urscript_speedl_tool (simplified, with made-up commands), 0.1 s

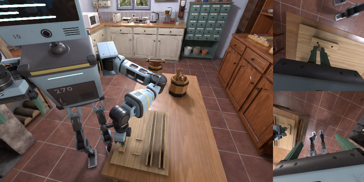R -399 325 301, 0 100 0, -94 0 -34, 110. L -82 632 379, 0 100 0, 15 0 99, 12. Base. Camera 1510, -1 61 80, 100 2 0

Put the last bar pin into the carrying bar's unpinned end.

right: speedl(in_tool([0.000, 0.000, 0.000, 0.00, 0.00, 0.00]), a=5)
right: rq_move(0)
left: speedl(in_tool([-0.109, 0.183, -0.084, -0.01, -0.01, -0.50]), a=5)
left: rq_move(254)
set_base([0.000, 0.000, 0.00])
